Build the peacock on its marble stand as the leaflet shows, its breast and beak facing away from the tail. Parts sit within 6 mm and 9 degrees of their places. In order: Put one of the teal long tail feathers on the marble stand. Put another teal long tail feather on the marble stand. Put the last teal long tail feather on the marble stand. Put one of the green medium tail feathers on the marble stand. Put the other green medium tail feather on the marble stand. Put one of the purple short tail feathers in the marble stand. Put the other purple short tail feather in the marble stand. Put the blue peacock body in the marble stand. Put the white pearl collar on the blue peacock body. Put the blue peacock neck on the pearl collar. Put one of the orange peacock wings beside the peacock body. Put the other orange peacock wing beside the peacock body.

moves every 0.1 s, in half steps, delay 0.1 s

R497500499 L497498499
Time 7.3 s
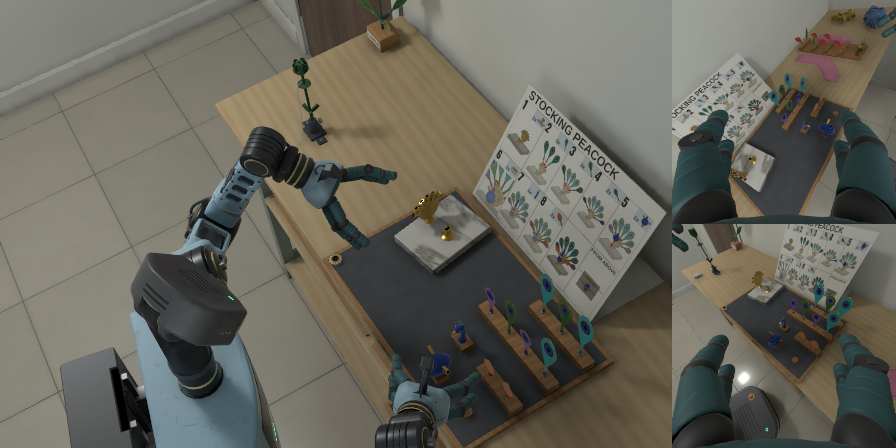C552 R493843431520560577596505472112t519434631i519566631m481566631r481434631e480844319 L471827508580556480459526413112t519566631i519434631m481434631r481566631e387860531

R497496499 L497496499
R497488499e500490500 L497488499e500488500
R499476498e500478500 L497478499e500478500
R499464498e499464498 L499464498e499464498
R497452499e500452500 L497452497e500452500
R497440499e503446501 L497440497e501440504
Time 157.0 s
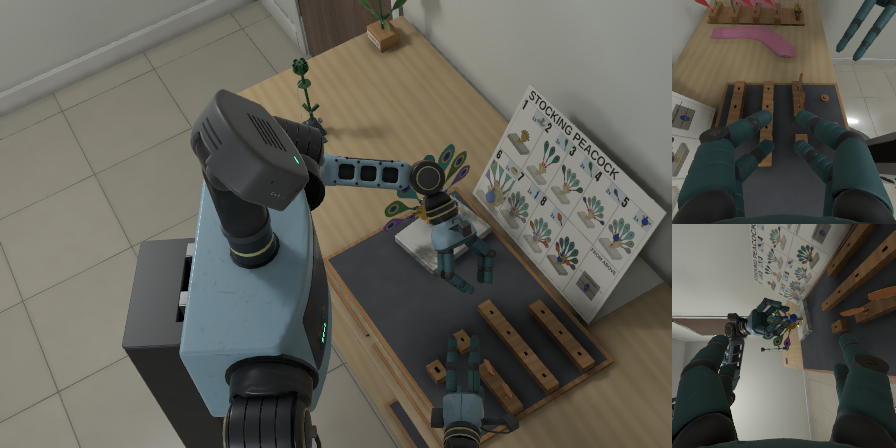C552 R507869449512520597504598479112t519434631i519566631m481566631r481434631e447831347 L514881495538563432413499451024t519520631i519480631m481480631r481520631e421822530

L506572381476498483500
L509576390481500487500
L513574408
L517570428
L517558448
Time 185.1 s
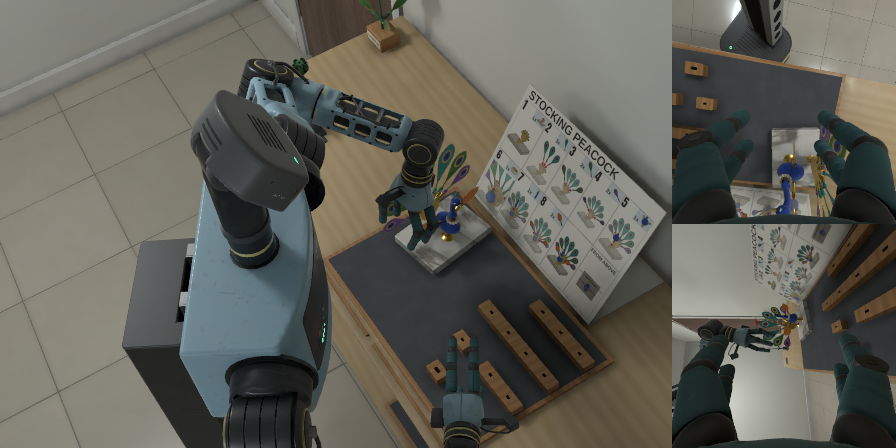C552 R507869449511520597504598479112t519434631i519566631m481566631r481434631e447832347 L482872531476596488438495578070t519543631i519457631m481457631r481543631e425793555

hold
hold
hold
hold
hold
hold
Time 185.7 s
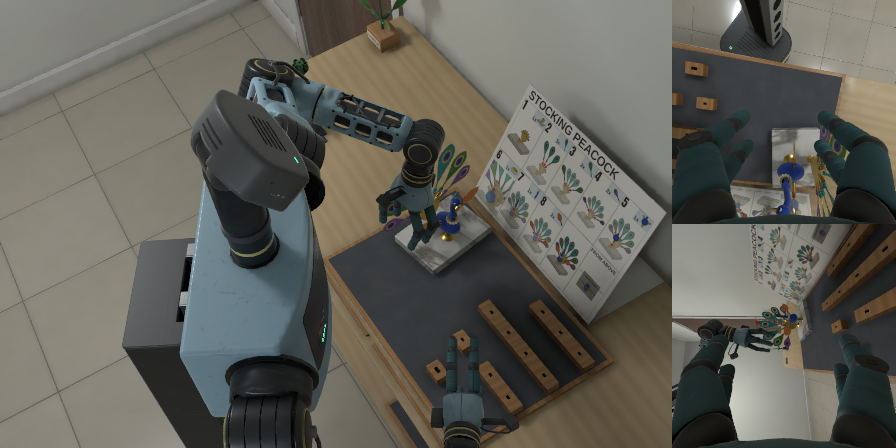C552 R507869449511520597504598479112t519434631i519566631m481566631r481434631e447832347 L482872531476596488438495578070t519543631i519457631m481457631r481543631e425793555

hold
hold
hold
hold
hold
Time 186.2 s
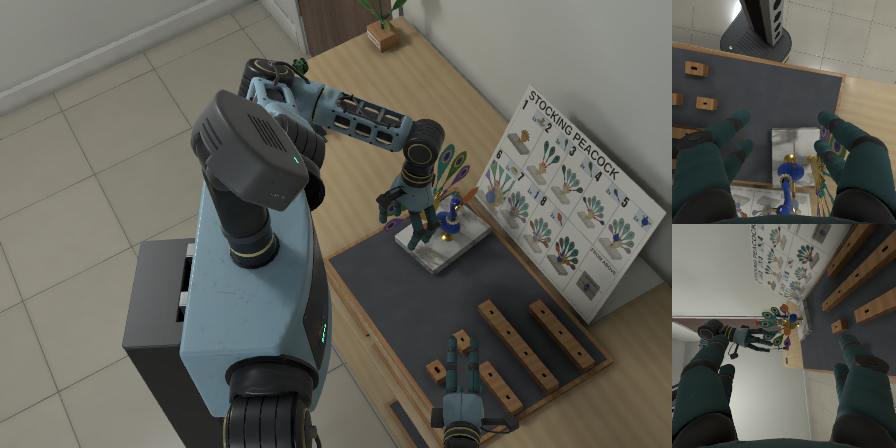C552 R507869449511520597504598479112t519434631i519566631m481566631r481434631e447832347 L482872531476596488438495578070t519543631i519457631m481457631r481543631e425793555

done
